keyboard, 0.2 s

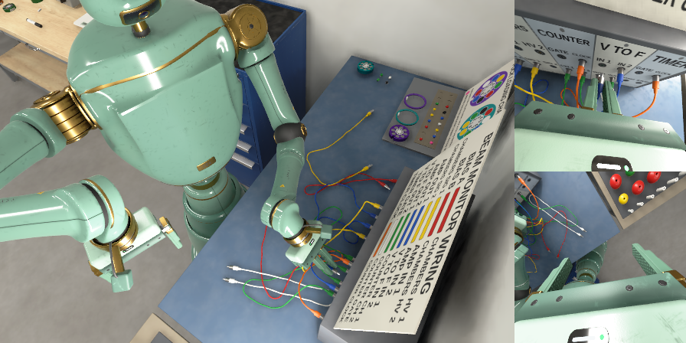R -273 587 216, 0 100 0, -83 0 -55, 110. L 88 857 276, 55 74 -38, -58 1 -81, 11. Base. Camera 993, -9 82 56, 99 11 0

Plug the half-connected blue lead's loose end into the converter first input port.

L> x11
